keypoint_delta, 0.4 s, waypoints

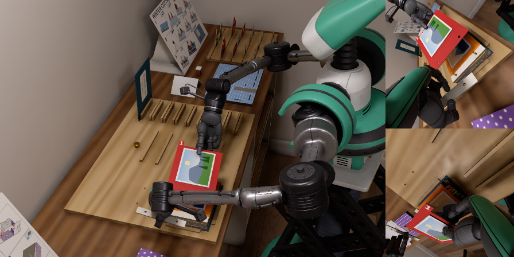R 23 970 1178, -22 21 -95, -2 98 22, 0, tips 14 38 124, 24 53 126, 6 54 125, -10 43 56, -22 42 51. L -83 1016 950, -29 95 8, -27 0 -96, 9, tips 18 -30 107, 18 -63 108, 7 -45 62, -10 -42 56, -22 -42 51. Base. Camera 1923, 0 60 80, 100 0 0

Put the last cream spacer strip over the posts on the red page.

R505535483488494502490485498t502514495i498493498m500494497r500500500l501499501 L500500500503499509498499492t500496497i501506498m500500500r500500500l501501500 B500500500
